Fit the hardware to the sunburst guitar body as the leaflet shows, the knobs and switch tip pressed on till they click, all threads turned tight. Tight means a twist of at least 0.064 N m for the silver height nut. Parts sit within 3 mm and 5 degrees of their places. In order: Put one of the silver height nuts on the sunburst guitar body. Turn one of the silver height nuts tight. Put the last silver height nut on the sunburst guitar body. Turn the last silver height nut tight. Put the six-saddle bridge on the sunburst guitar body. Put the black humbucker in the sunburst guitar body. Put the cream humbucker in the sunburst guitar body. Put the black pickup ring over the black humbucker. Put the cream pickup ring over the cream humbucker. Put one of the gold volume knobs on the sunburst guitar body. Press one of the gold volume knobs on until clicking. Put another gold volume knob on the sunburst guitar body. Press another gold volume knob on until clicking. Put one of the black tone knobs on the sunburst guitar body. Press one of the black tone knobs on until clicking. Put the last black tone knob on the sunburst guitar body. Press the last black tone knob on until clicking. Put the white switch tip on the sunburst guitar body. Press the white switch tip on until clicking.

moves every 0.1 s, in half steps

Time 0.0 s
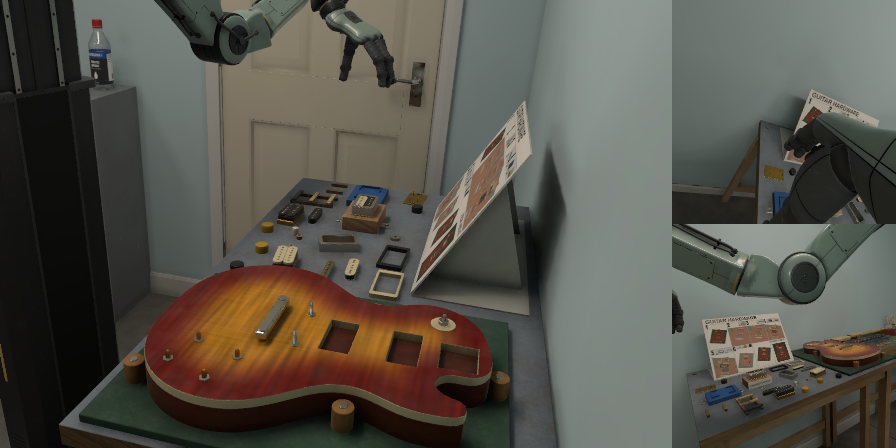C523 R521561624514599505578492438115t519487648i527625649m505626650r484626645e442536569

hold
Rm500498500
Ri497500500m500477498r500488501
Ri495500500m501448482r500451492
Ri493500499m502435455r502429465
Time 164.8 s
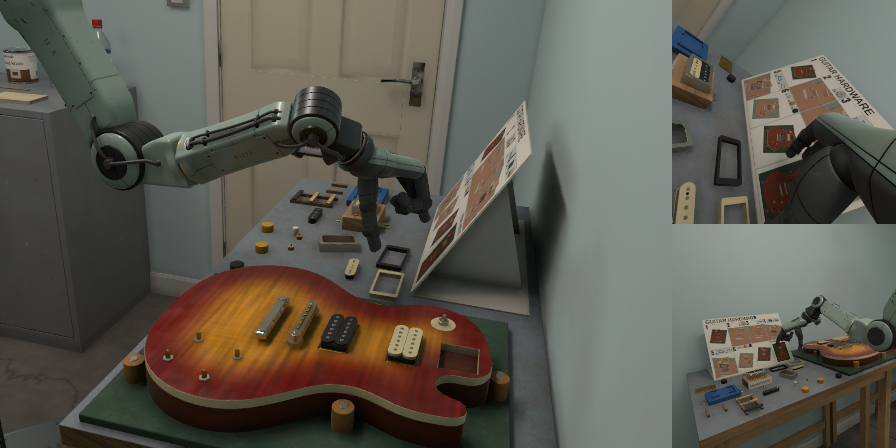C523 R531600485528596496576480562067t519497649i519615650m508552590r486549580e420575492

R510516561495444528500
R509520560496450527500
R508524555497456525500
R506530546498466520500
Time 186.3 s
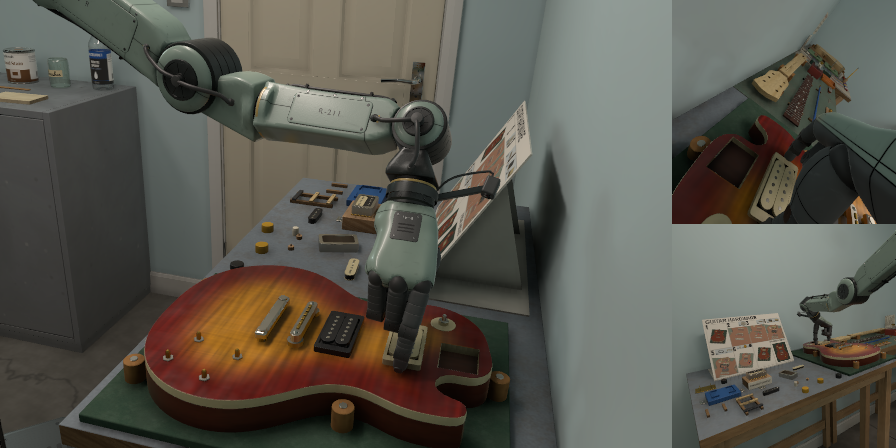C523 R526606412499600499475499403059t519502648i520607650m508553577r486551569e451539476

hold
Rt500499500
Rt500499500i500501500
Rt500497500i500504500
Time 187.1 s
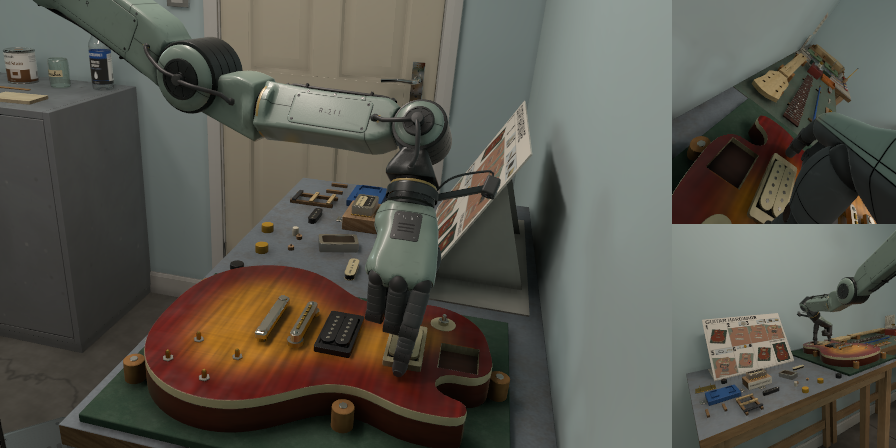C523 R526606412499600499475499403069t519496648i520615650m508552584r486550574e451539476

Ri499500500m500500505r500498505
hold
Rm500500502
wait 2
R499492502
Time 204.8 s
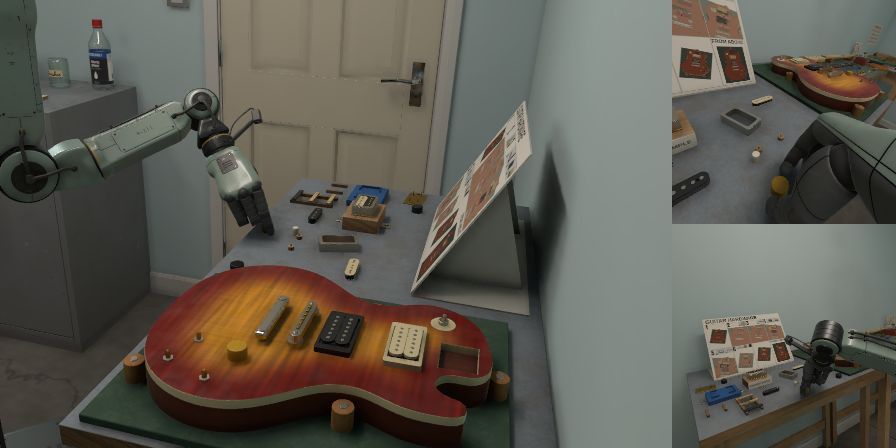C523 R470620531540591511526500403019t519530648i520582650m508553590r486549579e365590507

Rt500502500i500497500
Rt500505500i501494500
hold
Rt500504500i501494500
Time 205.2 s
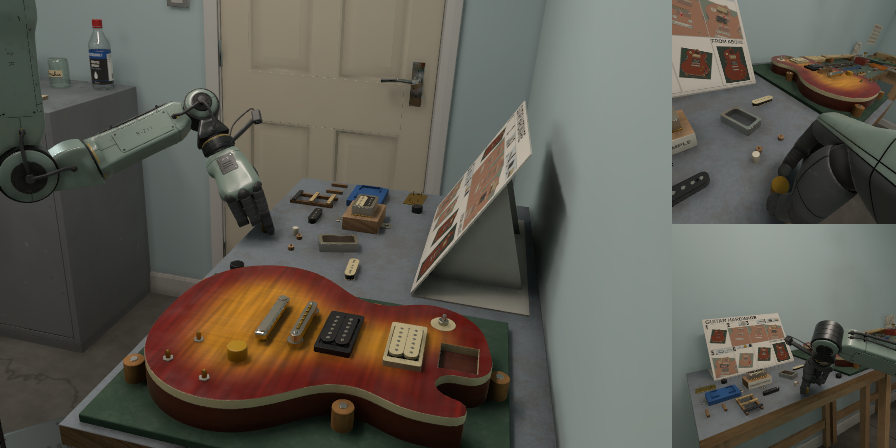C523 R470620531540591511526500403012t519534648i521577650m508552590r486549579e365590507

Rt500504500i500495500
Ri500494500
Rt500503499i500496499m500500499
Rt501508498i502491497m500500497r500500497
Rt501514496i502486495m500499496
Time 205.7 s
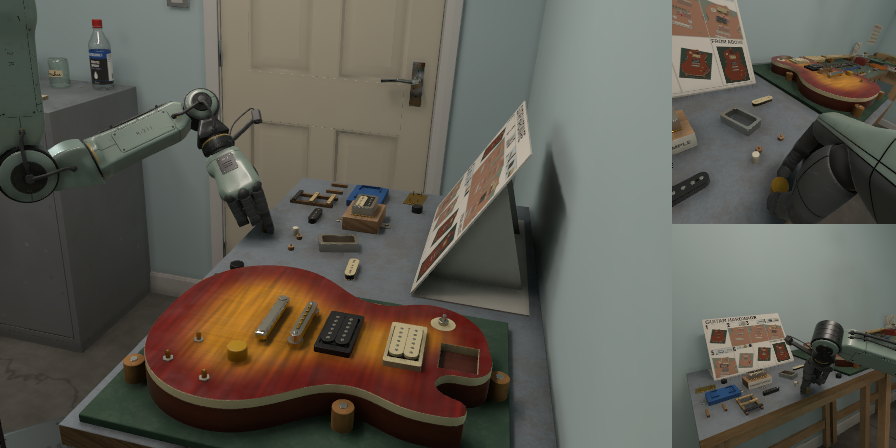C523 R470620531540591511526500403010t519534649i521574650m508553589r486549579e365590507

Rt501515496m500500496r500500496
Rt501516496i502486496m500500496r500500497
Rm500500496r500500497
Rm500500496r500500497
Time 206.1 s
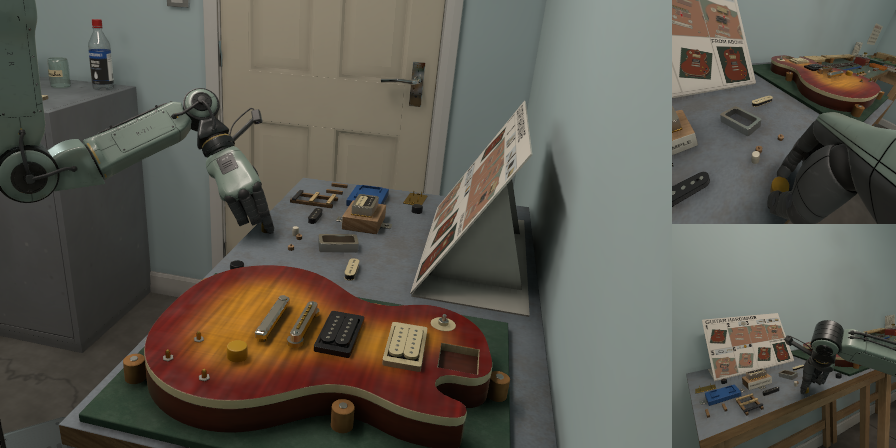C523 R470620531540591511526500403008t519536648i521573650m508553584r486549575e365590507

Rm500500496r500501497
hold
R498498499t502515496i502485495m500500496r500501497
R496492499
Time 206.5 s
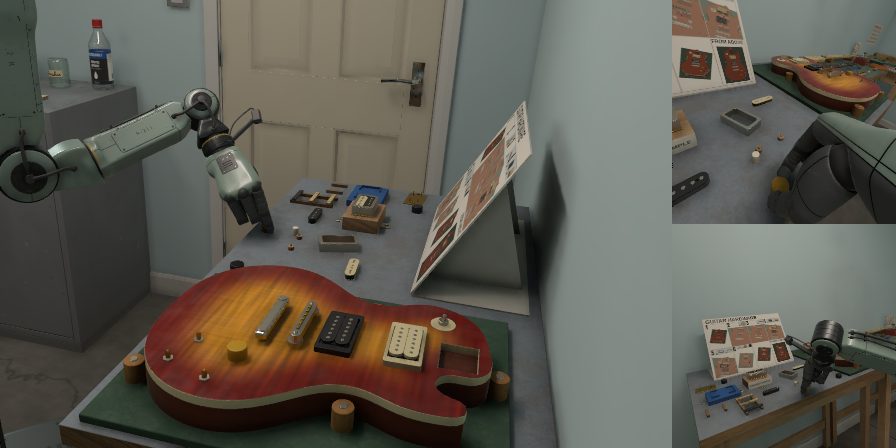C523 R470620531540591511526500403008t519536648i521573650m508553579r486550571e365590507

R493484495m500501497r500501497
R492472480500502500500
R496462460499506502500
R504458436496510502500m500501499r500501499
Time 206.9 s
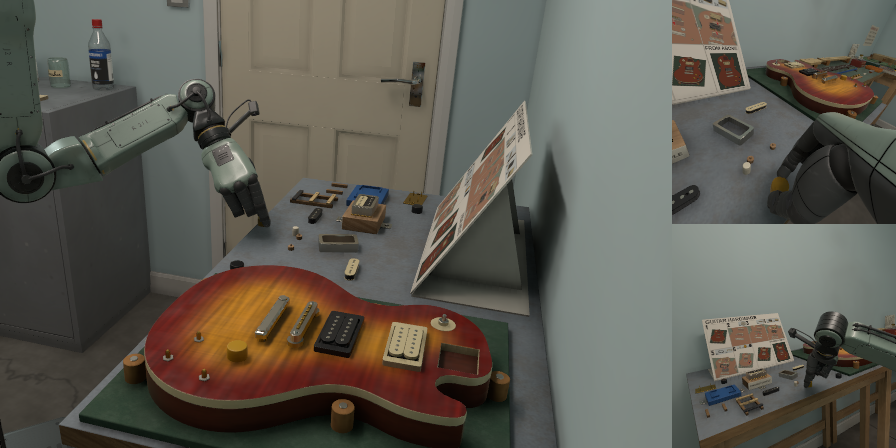C523 R468614526540591510524500403009t519536648i521573650m508554577r486551568e364590507

R511460415495514504500
R515464400494520505500
R516466391491524506500
R514470387492526504500
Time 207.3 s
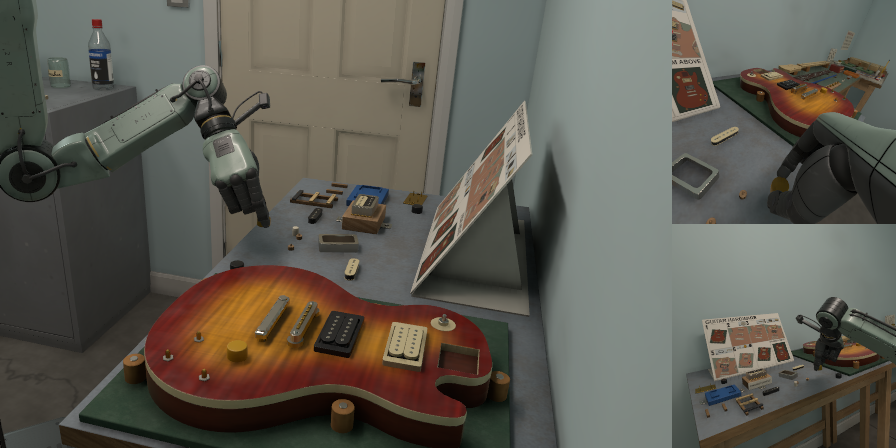C523 R471606504537593501511497401009t519536648i521573650m508554576r486552568e368590510

R512476386493526503500
R509478384494528501500
R507480383494528501500
R505484383494528498500
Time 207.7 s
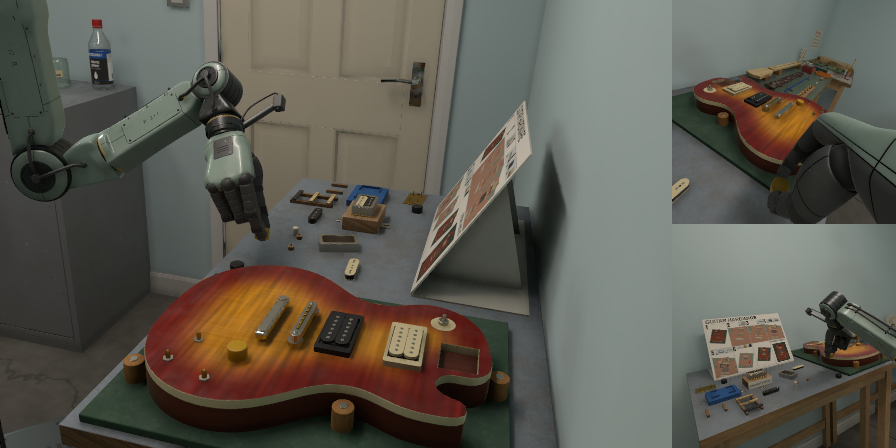C523 R473601482535593493493495400009t519536648i521573650m508554576r486552568e375590510

R502486384495530497500
R499486381497528498500
R497488380497526498500
R494490381498526496500
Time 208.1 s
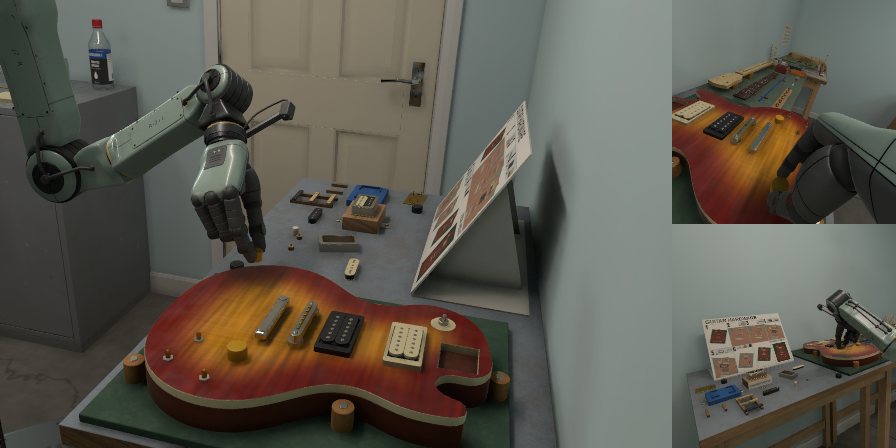C523 R472598452534593484471494405009t519536648i521573650m508554576r486552568e384589507

R489492381499524494500
R483494385501520496500
R476496392502518494500
R468496404500514493500
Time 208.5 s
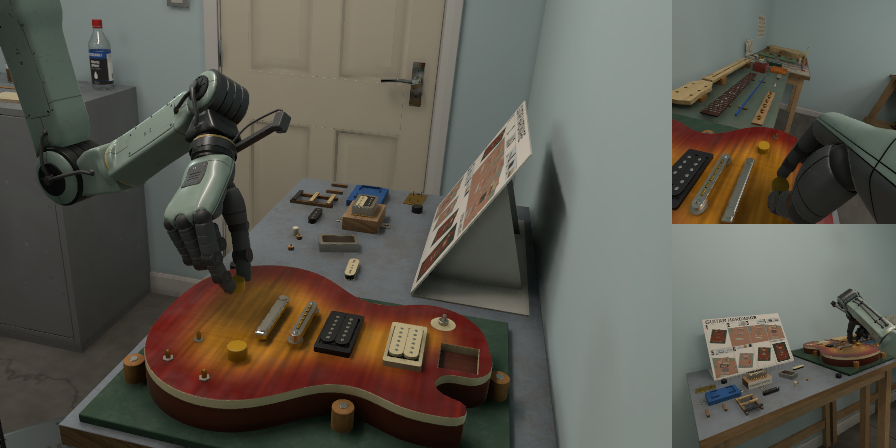C523 R468596426535592480456497410009t519536648i521573650m508554576r486552568e390587500

R462502422501512496500
R465508443501508496500
R471516465500504497500
R483518483
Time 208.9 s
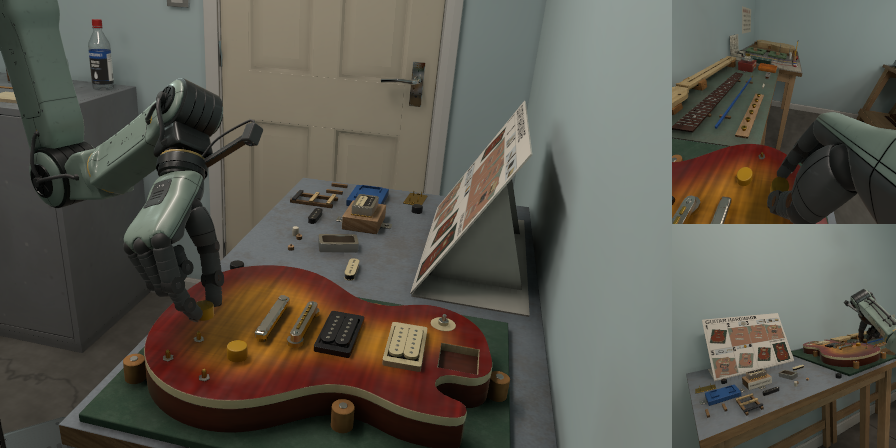C523 R461598413536591480451500413009t519536648i521573650m508554576r486552568e388587497

R492514494500502500500
R498508499
hold
hold
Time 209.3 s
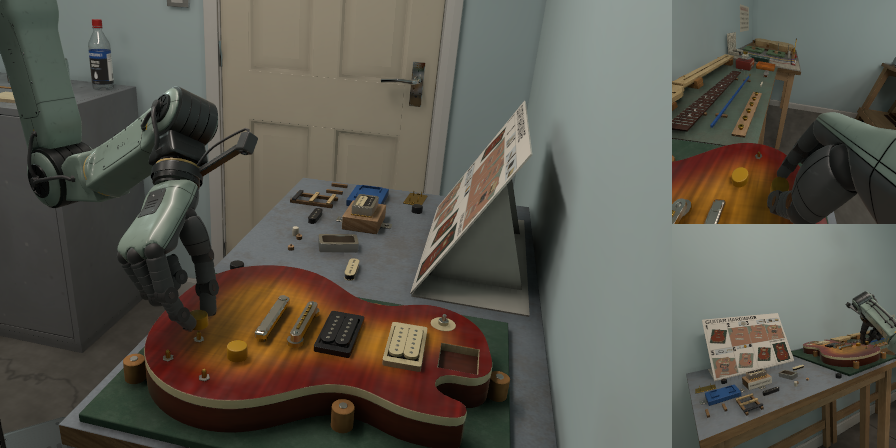C523 R460600412536591479451500413009t519536648i521573650m508554576r486552568e387587497

hold
R500502500
R500508500503500500500
R500510500506500499500
R501510498
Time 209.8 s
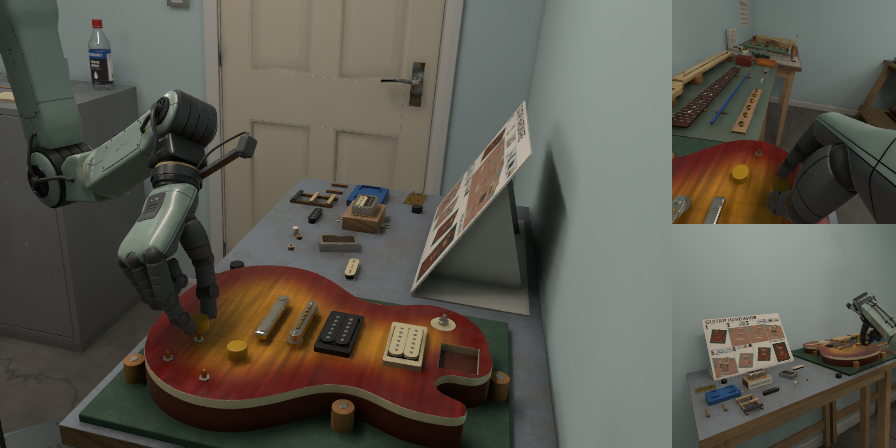C523 R460602412537591481451502413009t519536648i521573650m508554576r486552568e387587497

R501510498
R500510500
R499508502
R499510502
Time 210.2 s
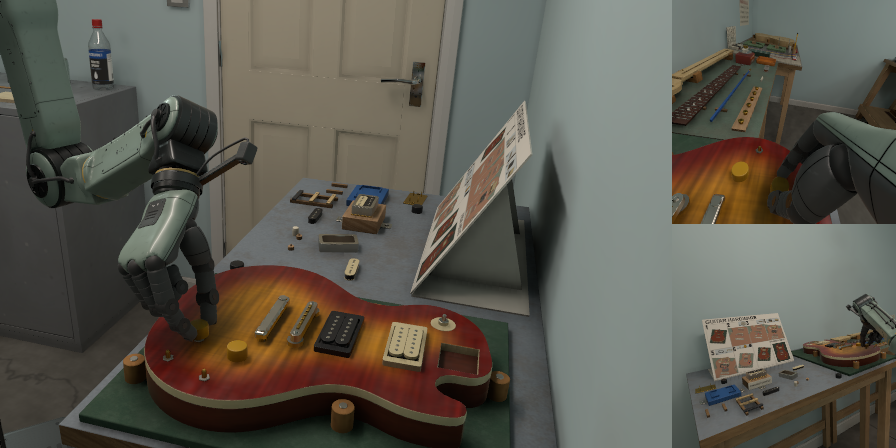C523 R460604412537591481451502413009t519536648i521573650m508554576r486552568e387588497

R500510500
hold
hold
Rt502512497i502489497
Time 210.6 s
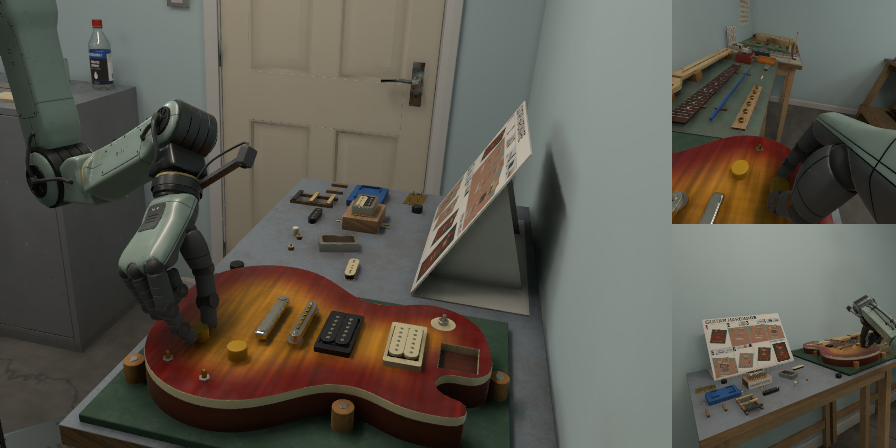C523 R460605412537591481451502413009t519536648i521573650m508554576r486552568e386588498

Rt501504499i501496499
Rt500499500i500501500
hold
Rt500499500
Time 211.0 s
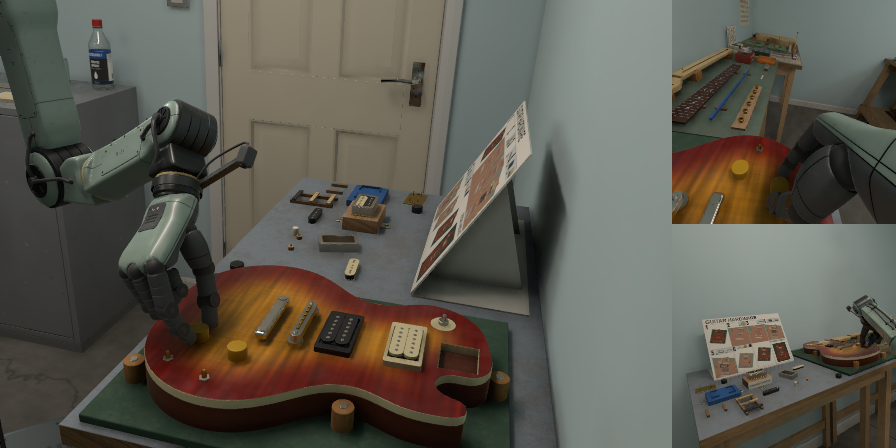C523 R460605412537591481451502413012t519534649i521575650m508554576r486552568e386588498

Rt500499500i500501500
Rt500497500i499503500
Rt500496500i499504500
Rt500497500m500500501r500500501
